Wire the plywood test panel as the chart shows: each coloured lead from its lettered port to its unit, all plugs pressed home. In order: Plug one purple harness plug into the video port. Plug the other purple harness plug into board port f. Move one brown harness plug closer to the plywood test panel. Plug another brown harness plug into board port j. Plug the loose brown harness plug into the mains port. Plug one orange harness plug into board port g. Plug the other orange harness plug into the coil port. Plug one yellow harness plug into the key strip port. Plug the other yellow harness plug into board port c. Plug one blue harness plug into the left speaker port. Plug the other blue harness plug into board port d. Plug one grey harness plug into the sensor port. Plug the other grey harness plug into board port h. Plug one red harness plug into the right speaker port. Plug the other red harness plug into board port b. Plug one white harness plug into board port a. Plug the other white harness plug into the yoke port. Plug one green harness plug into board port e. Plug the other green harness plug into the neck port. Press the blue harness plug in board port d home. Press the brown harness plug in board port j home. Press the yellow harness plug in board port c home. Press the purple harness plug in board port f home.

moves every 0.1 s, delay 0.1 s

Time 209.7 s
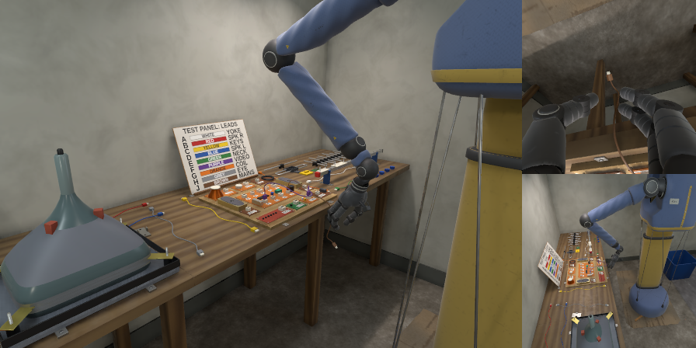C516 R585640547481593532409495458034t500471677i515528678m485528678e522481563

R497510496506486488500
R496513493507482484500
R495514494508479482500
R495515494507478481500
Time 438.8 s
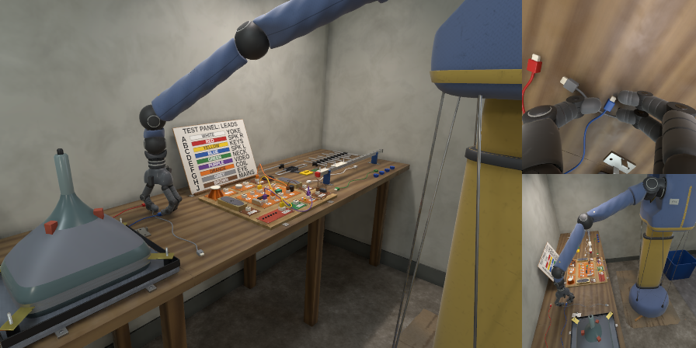C516 R410624536500600500595500467023t500477658i515522660m485522660e499471541

R502505500
R502506500
R502505499
R502505500
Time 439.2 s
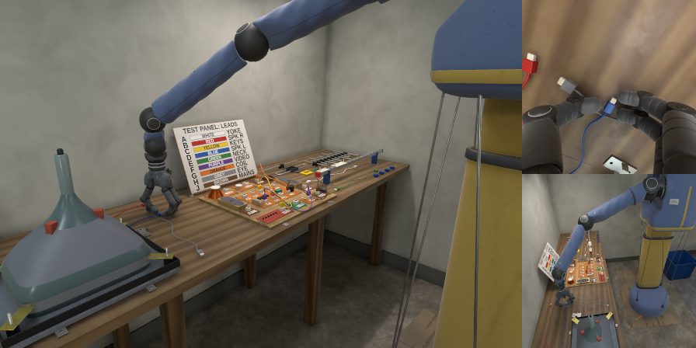C516 R410626536500600500595500467023t500477658i515522660m485522660e499473539

R502505500
R502499500
hold
hold
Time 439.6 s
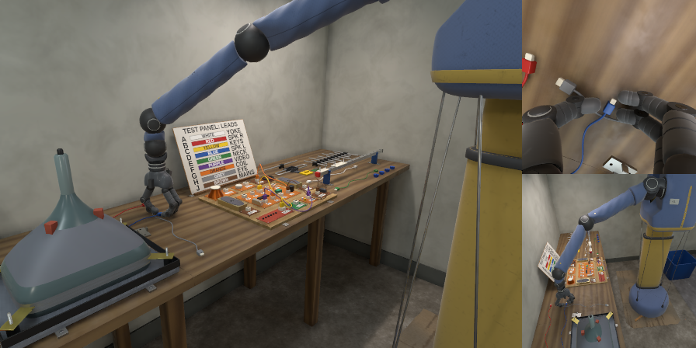C516 R410626536500600500595500467023t500476658i515523660m485523660e499473539

hold
hold
hold
Rt500505500i500495500m500495500
hold
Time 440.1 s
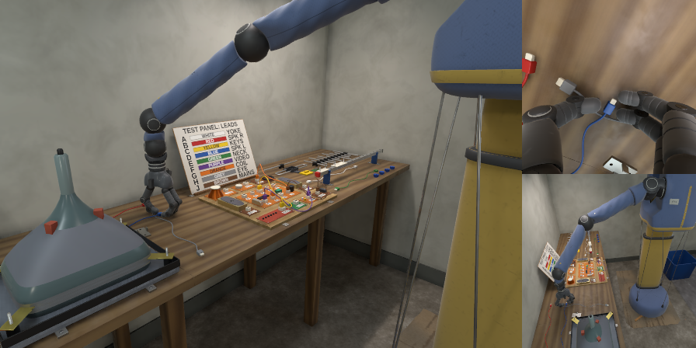C516 R410626536500600500595500467022t500477658i515522660m485522660e499473539

Rt500505500i500495500m500495500
Rt500503500i500495500m500495500
Rt500503500i500495500m500495500
Rt500503500i500495500m500495500
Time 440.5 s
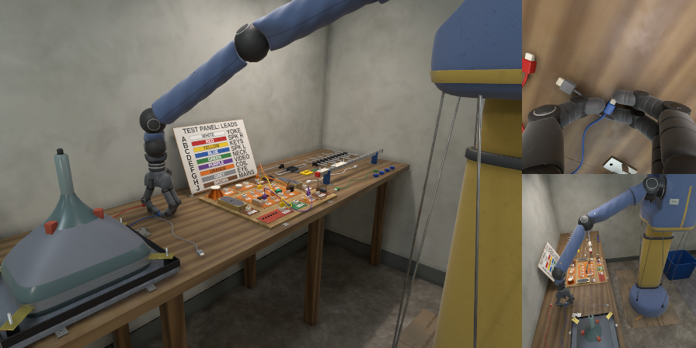C516 R410626536500600500595500467010t500483659i515515660m485515660e499473539

Rt500503500i500495500m500495500
Rt500499500i500495500m500499500
Ri500495500m500501500
R501501500i500495500
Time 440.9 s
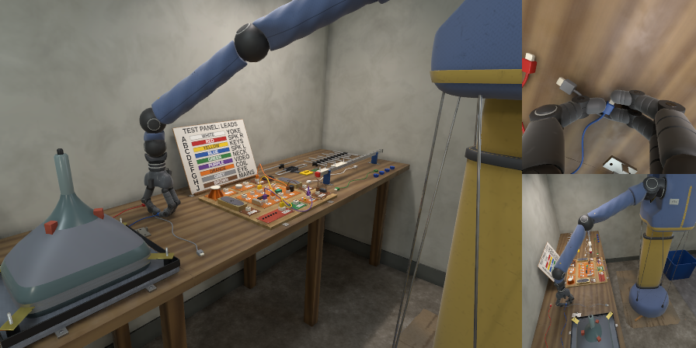C516 R410626536500600500595500467006t500483659i515511660m485513660e499473539

Ri500495500
Ri500495500
Ri500495500
Rt500503499i500499499m500498499
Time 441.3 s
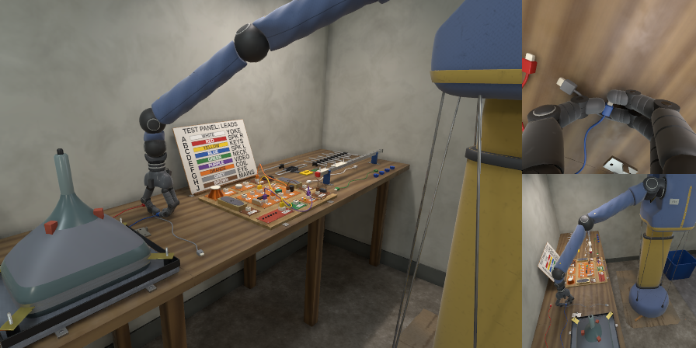C516 R410626536500600500595500467004t500483659i515505660m485514660e499473539

Rt500505498i500499498m500497498
Rt500505498m500496499
Ri500499499
hold
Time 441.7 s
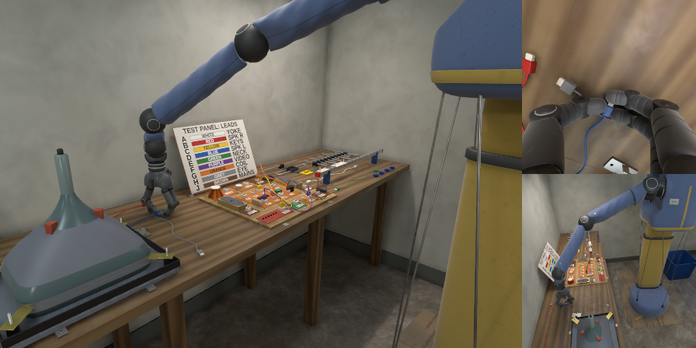C516 R410626536500600500595500467001t500485658i515504659m485513660e499473539

R502501500
hold
hold
hold
R502498500t500504498i500499500
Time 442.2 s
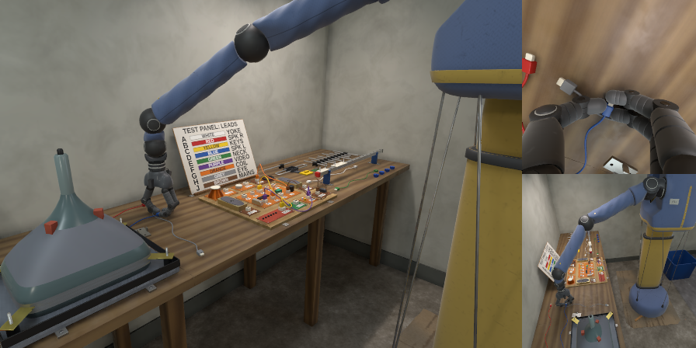C516 R410626536500600500595500467001t500485658i515504658m485513660e499473538

R502494500t500505497i500498499m500495498
R502485500
R502474500t500505497m500494497
R502461500i500499500
